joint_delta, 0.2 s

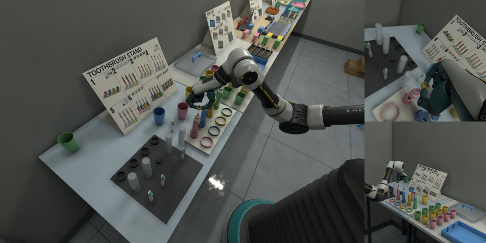R joints 38 24 95 30 -92 11, 586 -338 181, 1 17 -98, 100 -5 0, 6, tips 18 31 106, 18 61 108, 6 45 65, -10 42 58, -22 41 52. Torso joints 341. Base. Camera 659 130 643, -2 -65 -76, -100 -6 8

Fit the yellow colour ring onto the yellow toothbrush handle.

R465636509677526463494t500501499i501495498m500500501r500500500l500500500 B500500500
